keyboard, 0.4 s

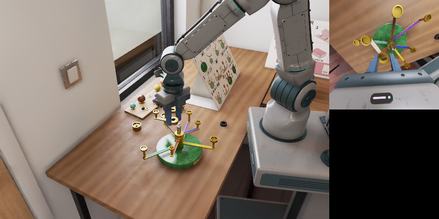R 12 572 742, 0 100 -1, 78 0 62, 33. Base. Camera 758, -2 58 81, 100 3 0

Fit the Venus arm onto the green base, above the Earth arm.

> d20 f5 w12 q3 x32
